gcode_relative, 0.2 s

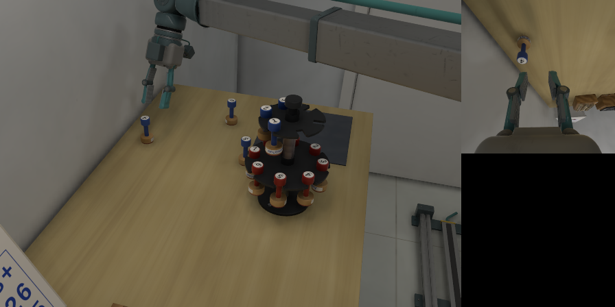R 943 -329 118, 10 41 -91, -97 24 0, 36. Base. Camera 526 562 664, 21 -79 -58, -96 -27 1

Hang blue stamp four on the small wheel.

G91 G1 X12.6 Y-1.9 Z-5.2 A0.1 B0.3 C-0.5 S36.4
